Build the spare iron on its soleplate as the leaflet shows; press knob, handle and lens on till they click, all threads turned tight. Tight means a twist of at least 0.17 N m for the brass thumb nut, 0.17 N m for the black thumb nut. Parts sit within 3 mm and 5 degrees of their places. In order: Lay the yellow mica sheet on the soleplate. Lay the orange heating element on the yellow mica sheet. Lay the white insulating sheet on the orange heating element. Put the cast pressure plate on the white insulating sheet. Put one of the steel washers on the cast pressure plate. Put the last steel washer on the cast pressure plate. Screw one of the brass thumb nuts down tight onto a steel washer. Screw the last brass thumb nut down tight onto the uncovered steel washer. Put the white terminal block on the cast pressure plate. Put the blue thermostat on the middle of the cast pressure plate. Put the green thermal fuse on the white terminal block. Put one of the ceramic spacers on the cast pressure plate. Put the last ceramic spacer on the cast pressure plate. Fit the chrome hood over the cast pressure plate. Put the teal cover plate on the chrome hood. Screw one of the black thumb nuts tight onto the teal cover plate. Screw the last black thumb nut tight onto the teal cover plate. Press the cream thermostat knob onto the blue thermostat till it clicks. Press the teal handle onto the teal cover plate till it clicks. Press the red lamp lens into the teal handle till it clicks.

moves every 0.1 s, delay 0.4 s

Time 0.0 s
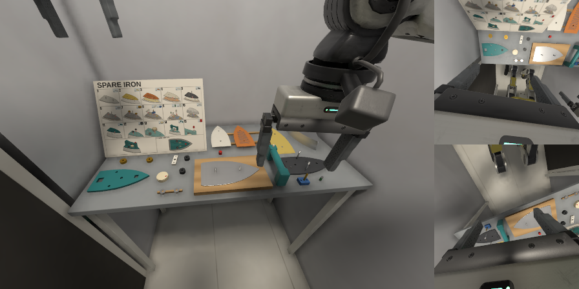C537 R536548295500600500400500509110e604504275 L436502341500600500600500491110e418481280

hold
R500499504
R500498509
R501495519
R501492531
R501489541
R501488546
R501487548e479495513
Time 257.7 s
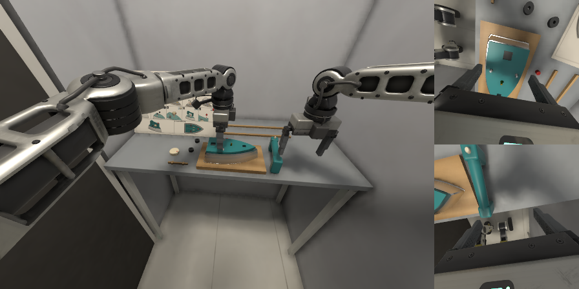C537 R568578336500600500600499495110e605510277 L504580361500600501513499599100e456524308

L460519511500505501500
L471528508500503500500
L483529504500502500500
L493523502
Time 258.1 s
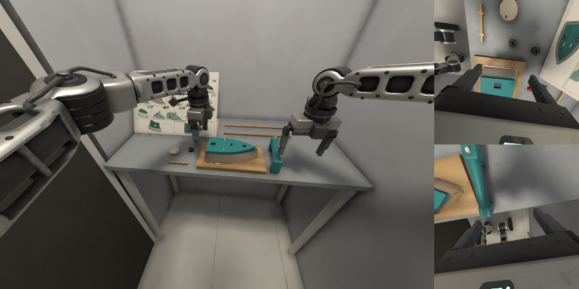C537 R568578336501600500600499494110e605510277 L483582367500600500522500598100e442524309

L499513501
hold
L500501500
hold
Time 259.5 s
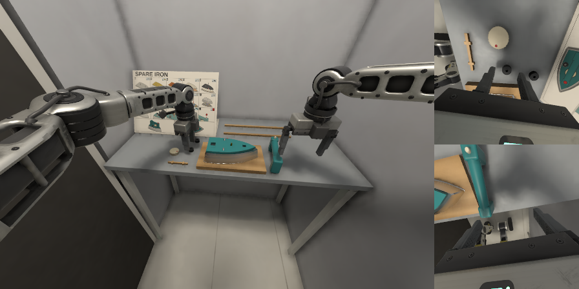C537 R568578336501600500600499495110e605510277 L472595370500600500526500597039e436532308

L501511500
L501515500
L501515500
L501512500
L500507501
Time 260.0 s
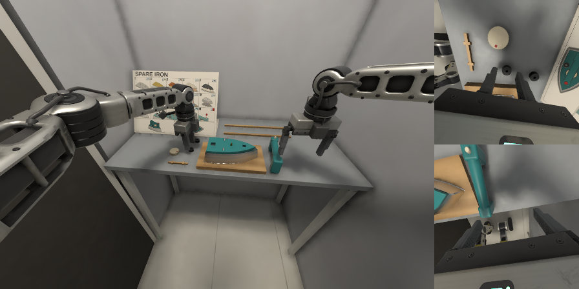C537 R568578336501600500600499495110e605510277 L472596370500600500526500597040e436532308

hold
L500501500
hold
hold
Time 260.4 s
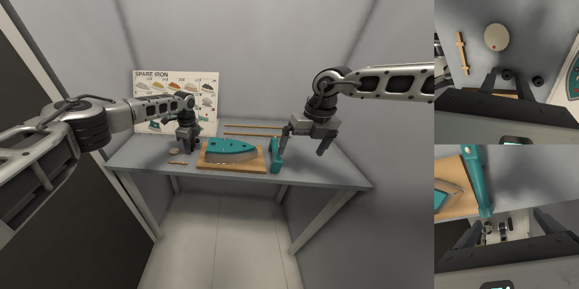C537 R568578336501600500600499495110e605510277 L473602370500600500526500597040e437536309

hold
L500501500500500500476
hold
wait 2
L500498500
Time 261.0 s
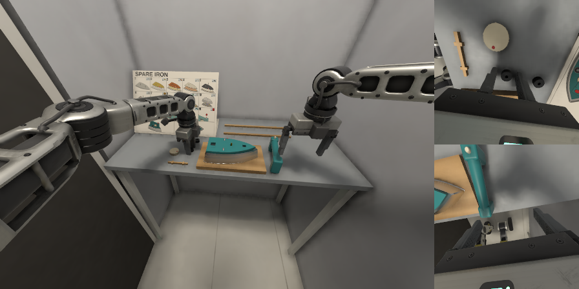C537 R568578336501600500600499494110e605510277 L473603370500600500526500597040e437536309

L500493500
L502482499500499500500
L506471497500498500500e500481500
L514464493500496500500
L523463488500494500500
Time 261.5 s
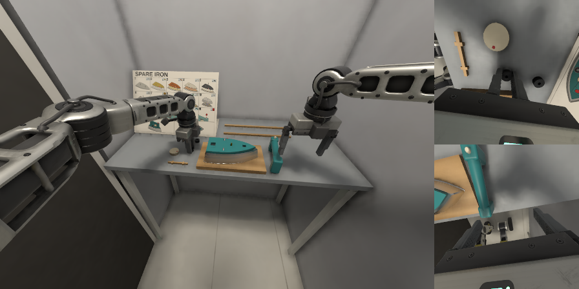C537 R568578336501600500600499494110e605509276 L473602370500600500526500597020e437536309

L531466484500492500500
L536473481499490500500
L538478479499489500500
L538483479500489500500
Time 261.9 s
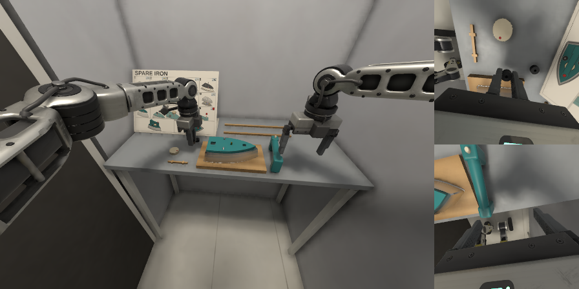C537 R568577336501600500600499494110e605509276 L477589368500600500522500598020e436528308

L534487482500490500500
L527490486500492500500e515490499
L521493489500494500500
L519496490500495500500
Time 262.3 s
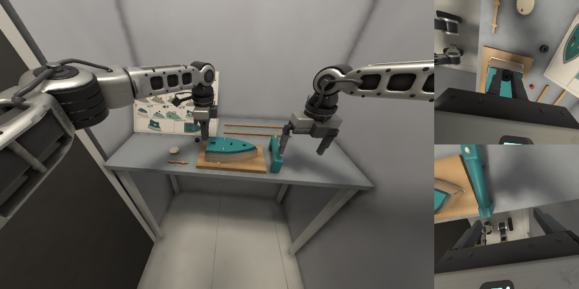C537 R568577336501600500600499494110e605509276 L492578360500600500507500600020e441522308

L515500492500495500500
L510505495
L504507498500499499500
hold
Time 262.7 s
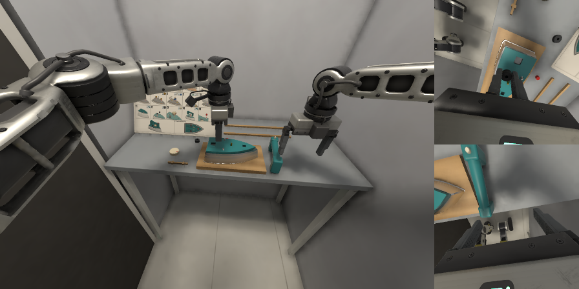C537 R568578336501600500600499495110e605509277 L503575354499600500496500600020e448519308

hold
hold
hold
hold
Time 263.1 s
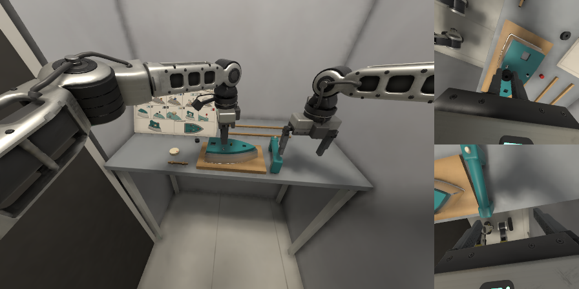C537 R568578336501600500600499495110e605509276 L507576352500600500492500600020e450519308

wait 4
L500507500
L500513500
L500517500
L500516500
L499513500
L499509500
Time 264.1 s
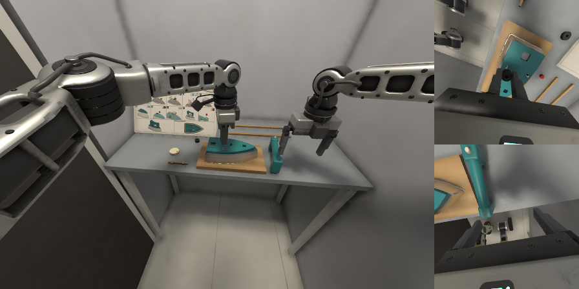C537 R568578336501600500600499494110e605509277 L507577352500600500492500600020e450520308

L500504500
hold
hold
hold
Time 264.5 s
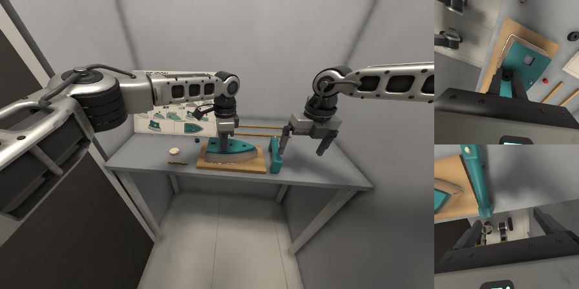C537 R568578336501600500600499494110e605509276 L507584352500600500492500600020e449523308

hold
L501501500500522500500
L501501500500544500500e501500500
L500501500500553500500
L500501500500554500500
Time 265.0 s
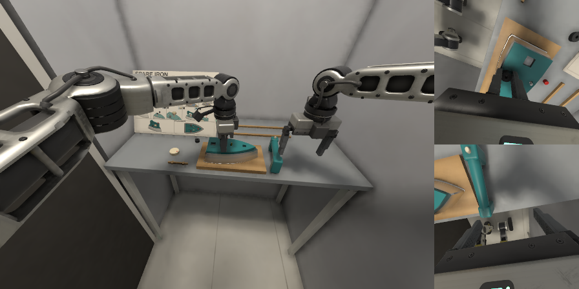C537 R568578336501600500600499494110e605509277 L507585352500600500492500600020e449524309

L500501500500555500500
L500501500500554500500e501502501
L500501499500554501500
L500501499500554501500
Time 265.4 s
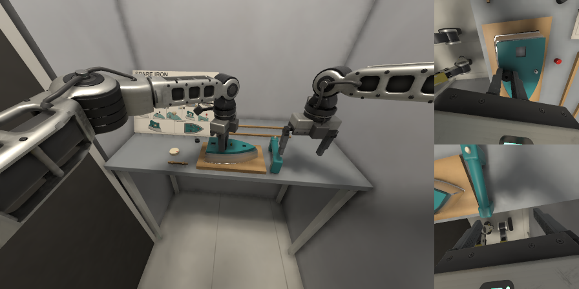C537 R568578336501600500600499495110e605509277 L507585352500600501550499586020e449524309

L499501499499554500500
L499501499499554500500e499502500
L499501499499554501500
L499501499499555501500
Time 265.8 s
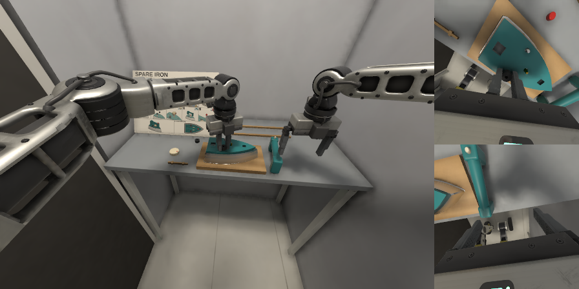C537 R568578336501600500600499495110e605510277 L507585352500600501597500524020e449526309

L498501499500554501500e499500500
L498501499500554501500
L498501499499554501500
L498501500499554501500
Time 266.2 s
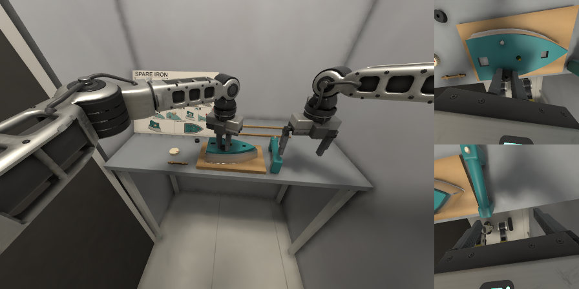C537 R568578336501600500600499495110e605510276 L507585352500600501585500447020e449527309

L498501500500554501500e500500500
L498502500500554501500
L498502500500554501500
L498502501500554500500
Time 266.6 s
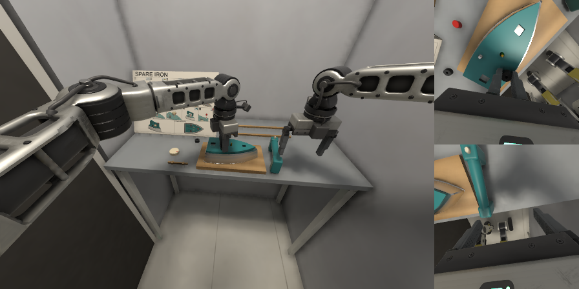C537 R568578336501600500600499494110e605510277 L507585352500600500521500402020e449528309

L498502501500554500500e500501501
L498502501500554501500
L498502501500554501500
L498502502500554500500e499502500
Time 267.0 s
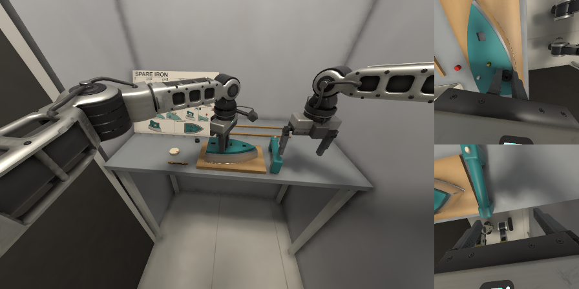C537 R568578336501600500600499494110e605509277 L507585352500600501444501417020e449528309

L499502502500554500500
L499502502500554501500
L499502502500554500500e500501500
L499502502500550500500
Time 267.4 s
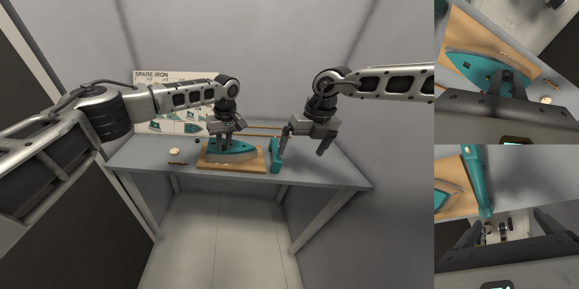C537 R568578337501600500600499494110e605510277 L507585352500600500402500482020e449529309

L500502501500532500500
hold
L500502501
hold
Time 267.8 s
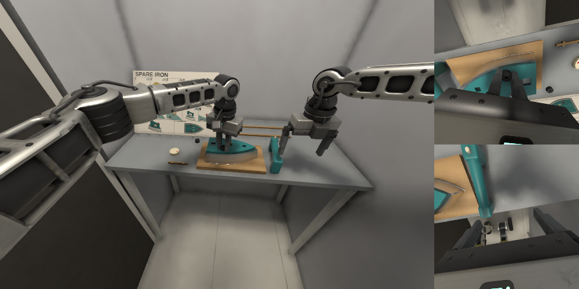C537 R568578337501600500600499495110e605510277 L507585352500600500418500558020e449530309

L500500500500500500500
hold
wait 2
L500501501500476500510
L500501502500453500500
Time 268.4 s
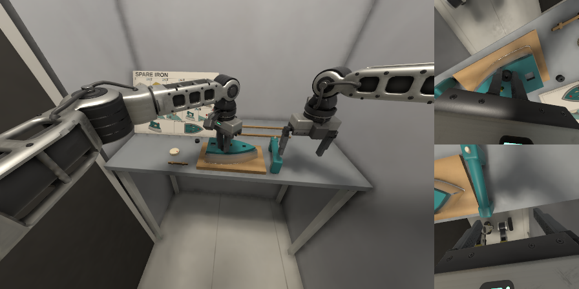C537 R568578336501600500600499495110e605510277 L507585352499600500431499573020e449530309

L500501502500444500500e500498499
L500501500501444500500
L500500500501443500500
L500500500500443500500
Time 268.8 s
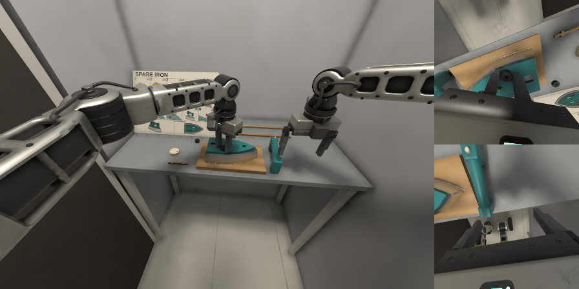C537 R568578336501600500600499494110e605510277 L507585352499600500416499555030e449530309

L500500500500444500500e501498500
L500500500500444500500
L500499500500443500500
L500500500500443500500e501497500
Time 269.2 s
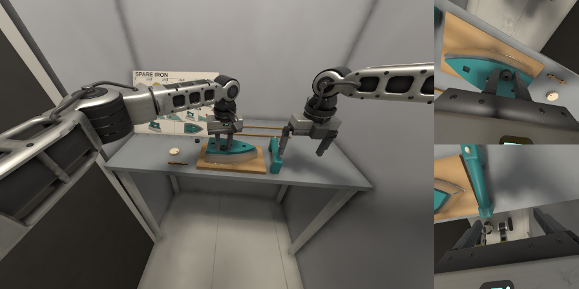C537 R568578336501600500600499494110e605510277 L507586352500600501403500475030e449530309

L500500500500444500500
L500500500500444500500
L500500500500443500500
L500500500500443500500e500498500
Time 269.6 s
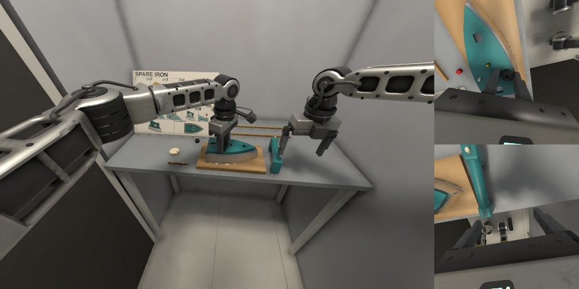C537 R568578336501600500600499495110e605510277 L507585352500600500454500411030e449530309

L500500500501444500500
L500500500501444500500
L500501500500443500500e501498500
L500500500500443500500
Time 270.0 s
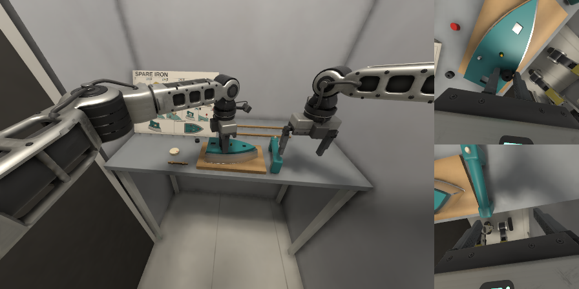C537 R568578336501600500600499494110e605510276 L507585352500600500535500406030e449529309

L500499500500444500500
L500500500500444500500e500497499
L500501500500443500500
L500500500500443500500
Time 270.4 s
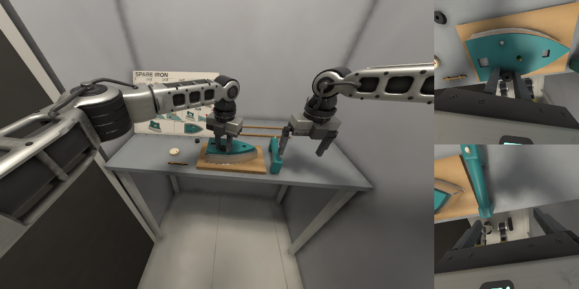C537 R568578336501600500600499494110e605510277 L507586352500600501593501463030e449529309

L500499500500444500500
L499500500500444500500e500496500
L500500500501443500500
L500500500501443500500
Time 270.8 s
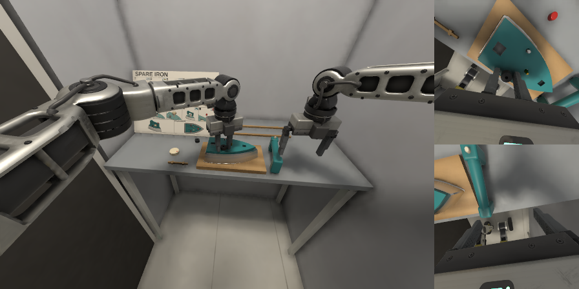C537 R568578336501600500600499495110e605510277 L507585352499600500590500544030e449527309

L500500500500444500500
L500500500500448500500e500496499
L500500500500467500500
L500500500500487500500
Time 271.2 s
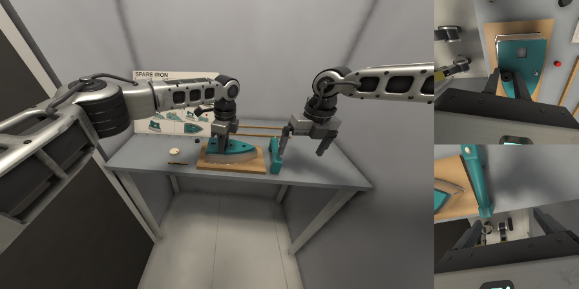C537 R568578336501600500600499494110e605510277 L507586352499600501528500596030e449527309

hold
hold
hold
hold
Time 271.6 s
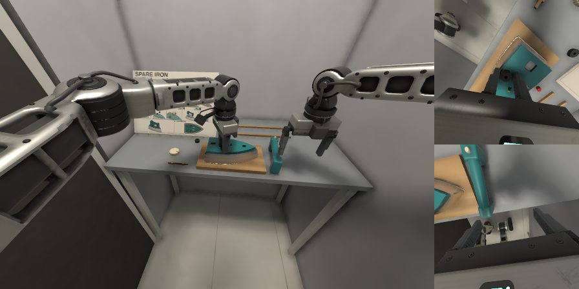C537 R568578336501600500600499495110e605510277 L507585352500600500468500595030e450526309

hold
L500500499
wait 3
L500499500500523500486
L500499500500547500500
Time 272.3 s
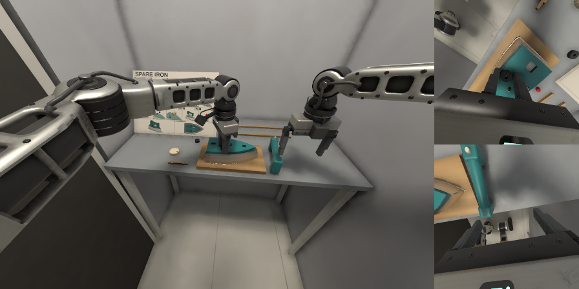C537 R568578336501600500600499494110e605510277 L507586352500600500468500595030e450526309

L500500500500556500500e499501500
L500500500500556500500
L500500500500557500500
L500500500499557500500
L500500500499557500500e501501500
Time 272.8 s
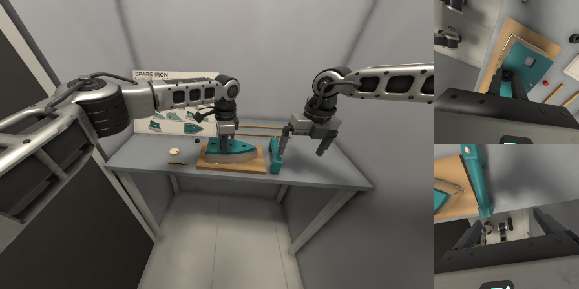C537 R568578336501600500600499495110e605510276 L507585352499600500500500600020e449526309

L500500499499557500500
L500500499499556500500
L499500499499556500500e500500500
L499500499500557500500
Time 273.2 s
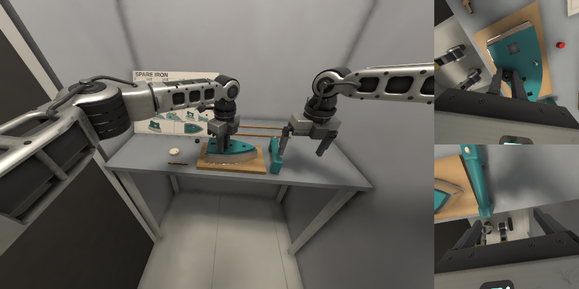C537 R568578336501600500600499494110e605510277 L507586352500600501574500567020e449528309

L499500499500557501500
L499500499499557501500
L499500499499557501500e502499500
L499500499500556501500
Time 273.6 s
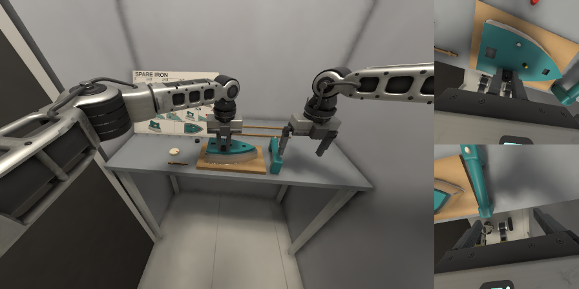C537 R568578336501600500600499494110e605510276 L507585352500600501600500490020e449528309

L499500500500556500500
L498500500500557501500
L498500500500557501500e500501500
L498500500500556501500
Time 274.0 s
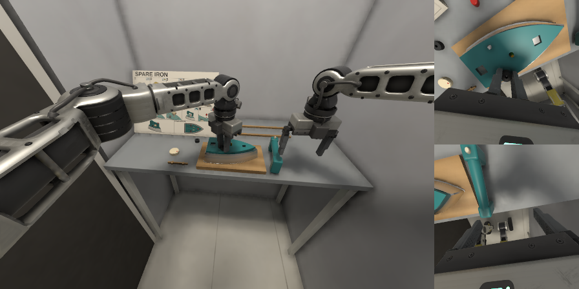C537 R568578336500600500600500494110e605510276 L507585352500600500559500419020e449529309

L499500500500556500500
L499500500500557500500e499500500
L499499501500557501500
L499499501500557501500
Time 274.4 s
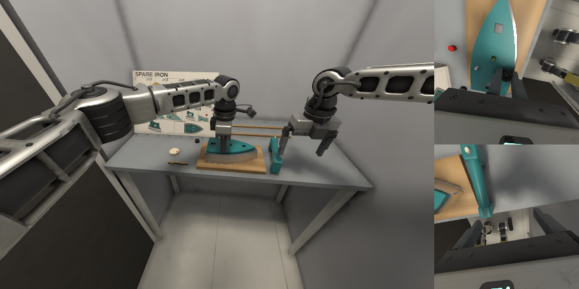C537 R568578336500600500600499494110e605510277 L507586352500600500479500402020e449530309

L499499501500556500500e500499500
L499499501500556500500
L499499501500557500500
L499499501500557500500
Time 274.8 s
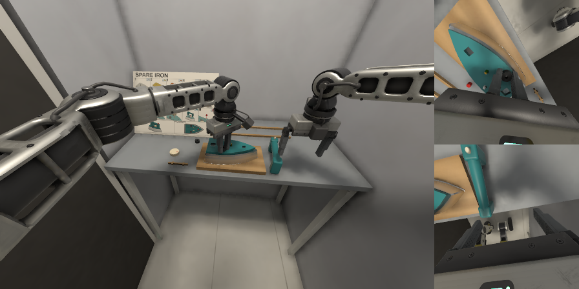C537 R568579336501600500600499495110e605510277 L507586352500600500413500450020e449531309

L500499501500553500500e501499500
L500499501500533500500
L500499501500512500500
hold
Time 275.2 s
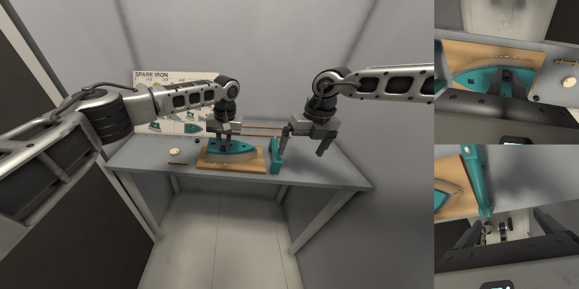C537 R568578336501600500600499495110e605510277 L507586352500600500405500531020e449531309

hold
L500499500500500500510
L501499500500496500500
L501499500500476500500
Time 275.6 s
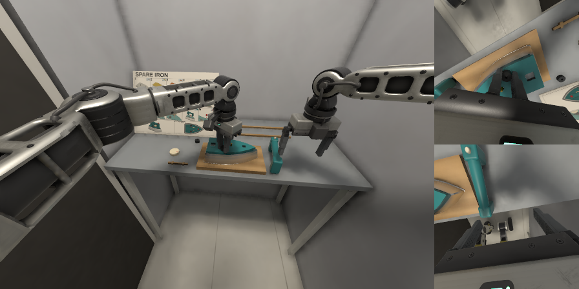C537 R568578336501600500600499494110e605510277 L507586352500600500432500573020e449531309

L501500499500455500500
L500501499500445500500e500497500
L500501500500444500500
L500500500500444500500
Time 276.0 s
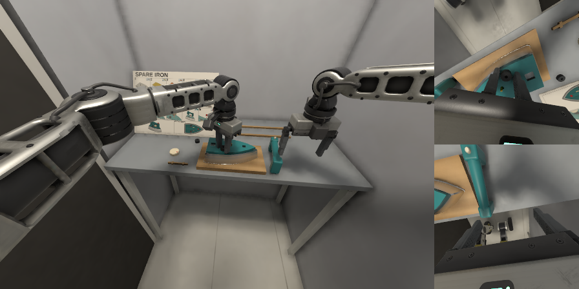C537 R568578336501600500600499494110e605510277 L507586352500600500431500572030e449531309

L500500500500444500500
L500500500500443500500e501496500
L500500500500443500500
L500499500500443500500
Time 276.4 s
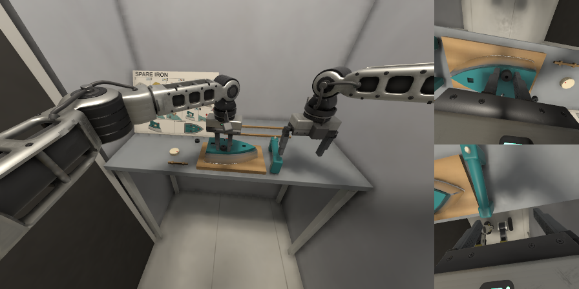C537 R568578336501600500600499495110e605510277 L507585352500600500400500507030e449530309

L500500500500443500500
L500500500500444500500
L500500500500444500500e500498500
L500500500500443500500
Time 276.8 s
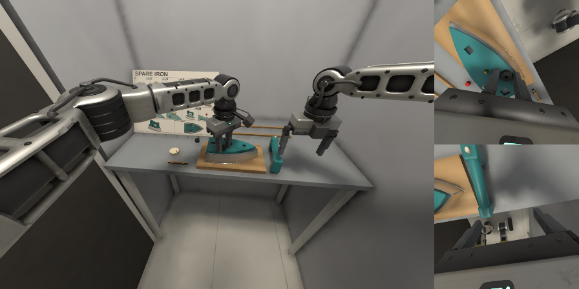C537 R568577336501600500600499494110e605509276 L507585352500600500428500431030e449529309

L500500500500443500500e501495500
L500501500500444500500
L500499500500444500500
L500500500500443500500
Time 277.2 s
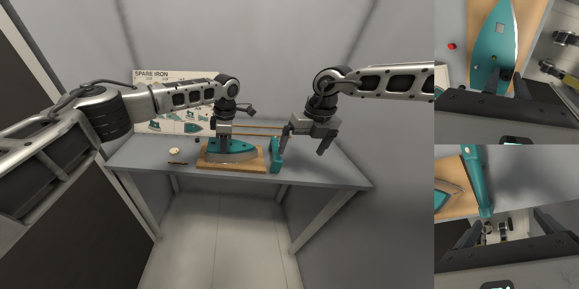C537 R568578336501600500600499494110e605509276 L507585352500600500503500400030e449529309

L500500500500443500500e501497500
L500500500500443500500
L500500500500443500500
L500500500500444500500
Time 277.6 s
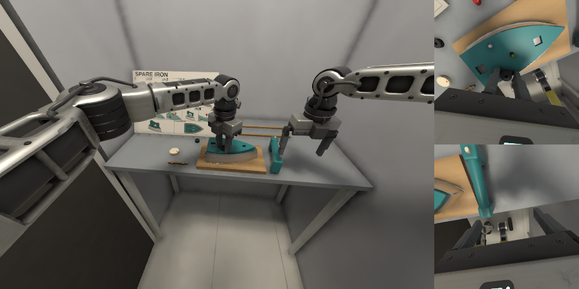C537 R568578336501600500600499495110e605510277 L507585352500600500576500435030e449528309

L500500500500444500500e501496500
L500500500500443500500
L500500500500443500500
L500500500500443500500
